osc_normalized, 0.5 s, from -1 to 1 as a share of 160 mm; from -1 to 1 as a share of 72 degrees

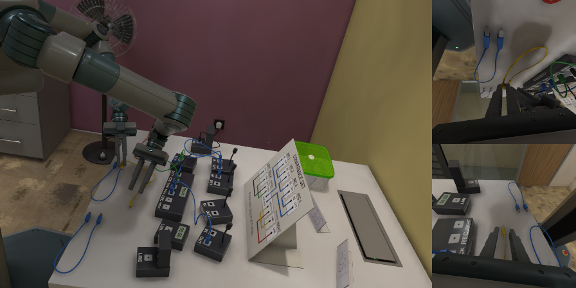R 384 -241 58, -60 -42 -68, -58 82 0, 30. L 385 -102 87, -25 -73 -63, 95 -32 0, 11. Base. Camera -116 -1236 949, 56 66 -51, 81 -57 15

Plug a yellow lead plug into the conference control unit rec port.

[-0.027, -0.014, -0.013, 0.000, -0.003, 0.004, 0.53, 0.000, 0.000, 0.000, 0.000, 0.000, 0.000, 1.00, 0.000, 0.000, 0.000]
